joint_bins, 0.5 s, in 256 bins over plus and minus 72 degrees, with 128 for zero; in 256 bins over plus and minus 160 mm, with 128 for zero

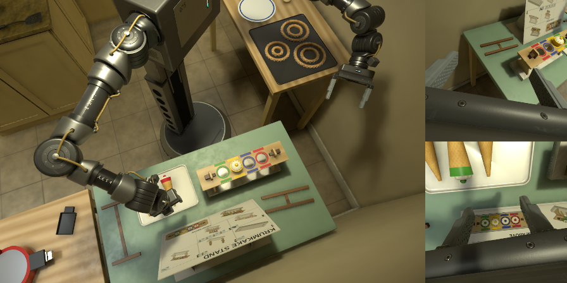R joints 78 86 -103 101 -60 -2 131, 352 -580 146, 7 8 -99, 46 88 10, 70. L joints 81 18 -81 46 -48 36 -132, 730 57 326, 16 -85 -50, -98 -19 0, 110. Torso joints 924. Base. Camera 587 -596 1149, -22 30 -93, 86 52 -3

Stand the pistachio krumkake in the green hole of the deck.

132 120 104 108 129 142 132 161 128 128 128 128 128 128 128 255 128 128 128 128
